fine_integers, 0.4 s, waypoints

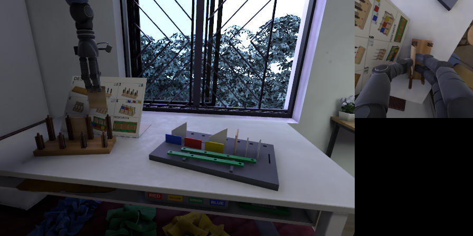R 734 -50 251, 3 -3 -100, -87 -49 -1, 0, tips 0 -13 176, 15 10 178, -15 10 178. Base. Camera 147 -626 367, 89 34 -31, 36 -93 1
73358,-4996,25099,26975,-15853,730,21,0,-1275,17573,1517,1018,17835,-1517,975,17837,0,0,0

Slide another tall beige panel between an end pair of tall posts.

73363,-5028,25046,26976,-15749,706,0,0,-938,17496,1517,692,17756,-1517,587,17699,-8,-19,1
